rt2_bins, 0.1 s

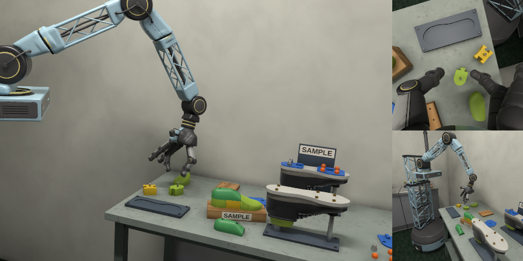R 686 -26 120, -26 -19 -95, -57 82 0, 60, tips 0 -43 176, 30 125 157, 0 40 178, -30 125 157. Camera 316 -1562 629, 27 94 -21, 96 -26 7

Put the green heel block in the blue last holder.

0 129 133 121 134 121 121 155 128 128 128 128 128 128 128 128 128 128 128 128
